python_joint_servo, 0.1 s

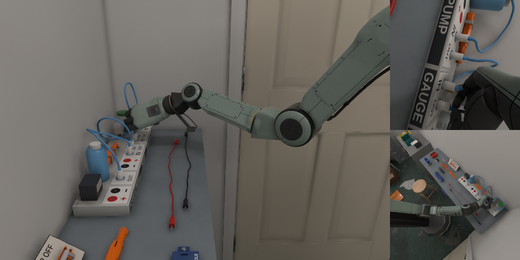R joints 4 27 72 39 -41 -114, 862 13 66, 83 -28 -48, 31 95 0, 0, tips 21 44 129, 25 65 131, 8 52 85, -13 49 76. Torso joints 655. Base. Camera 106 768 467, 51 -77 -37, -84 -55 0
arm.servo_j([0.077, 0.479, 1.255, 0.680, -0.724, -1.989])
arm.gripper.move(0.000)
arm.move_thumb(0.021, 0.044, 0.129)
arm.move_index(0.025, 0.065, 0.131)
arm.move_middle(0.008, 0.052, 0.085)
arm.move_ring(-0.013, 0.049, 0.076)
torso.move(0.655)
base.move(0.000, 0.000, 0.000)

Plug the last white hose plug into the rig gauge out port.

arm.servo_j([0.080, 0.478, 1.258, 0.685, -0.725, -1.995])
arm.gripper.move(0.005)
arm.move_thumb(0.023, 0.037, 0.129)
arm.move_index(0.024, 0.075, 0.131)
arm.move_middle(0.008, 0.052, 0.088)
arm.move_ring(-0.013, 0.049, 0.079)
